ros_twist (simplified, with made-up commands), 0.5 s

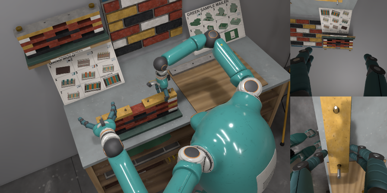R 435 -69 184, 0 0 -100, 90 -43 0, 56, tips 0 -37 145, 12 36 147, -12 36 146. L 434 348 459, 88 -41 -24, 42 91 0, 126, tips 0 75 145, 12 -74 147, -12 -74 147. Base. Camera -280 718 1421, 48 -44 -76, -75 -65 -10

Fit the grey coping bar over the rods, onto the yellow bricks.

right_twist: {linear: {x: 0.022, y: -0.154, z: 0.105}, angular: {x: 0.00, y: 0.00, z: 0.00}}
right_gripper: {position: 0.073}
right_thumb: {thumb_x: 0.000, thumb_y: -0.014, thumb_z: 0.000}
right_index: {index_x: 0.000, index_y: 0.012, index_z: 0.000}
right_middle: {middle_x: 0.000, middle_y: 0.013, middle_z: 0.000}
left_twist: {linear: {x: 0.000, y: 0.000, z: 0.000}, angular: {x: 0.00, y: 0.00, z: 0.00}}
left_gripper: {position: 0.126}
left_thumb: {thumb_x: 0.000, thumb_y: 0.000, thumb_z: 0.000}
left_index: {index_x: 0.000, index_y: 0.000, index_z: 0.000}
left_middle: {middle_x: 0.000, middle_y: 0.000, middle_z: 0.000}
cmd_vel: {linear: {x: 0.000, y: 0.000}, angular: {z: 0.000}}
